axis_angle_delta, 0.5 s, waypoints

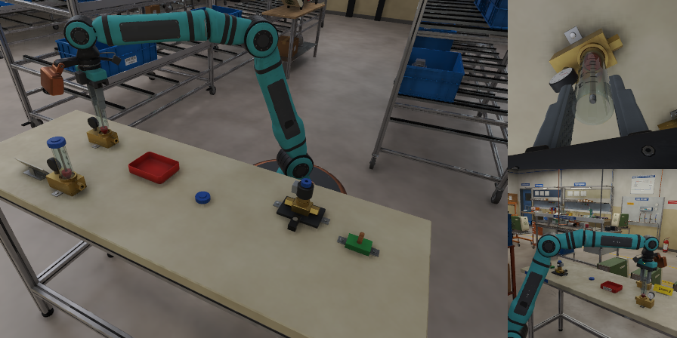R 398 -685 154, 0 0 -100, 53 85 0, 33. Base. Camera 1328 -41 620, -82 -10 -57, -15 99 5

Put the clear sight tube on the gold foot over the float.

position: 0.0 0.0 -2.1; rotation: -0.11 -0.19 0.98 0.7; gripper: 2.9
base: 0.0 0.0 0.0
